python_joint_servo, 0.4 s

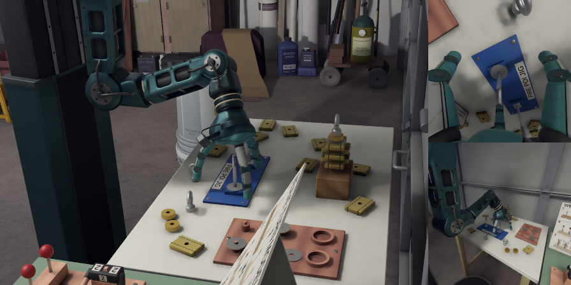R joints -17 -11 120 -34 -86 -126, 352 18 43, 0 0 -100, -74 67 0, 148, tips 0 -83 153, 73 42 153, -73 42 153. Torso joints 729. Base. Camera 904 -974 647, -47 78 -42, 87 50 -5
arm.servo_j([-0.292, -0.190, 2.094, -0.586, -1.505, -2.199])
arm.gripper.move(0.148)
arm.move_thumb(0.000, -0.083, 0.153)
arm.move_index(0.073, 0.042, 0.153)
arm.move_middle(-0.073, 0.042, 0.153)
torso.move(0.729)
base.move(0.000, 0.000, 0.000)

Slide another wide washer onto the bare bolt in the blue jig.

arm.servo_j([-0.223, -0.149, 2.062, -0.571, -1.494, -2.235])
arm.gripper.move(0.136)
arm.move_thumb(0.000, -0.072, 0.153)
arm.move_index(0.065, 0.038, 0.153)
arm.move_middle(-0.065, 0.038, 0.153)
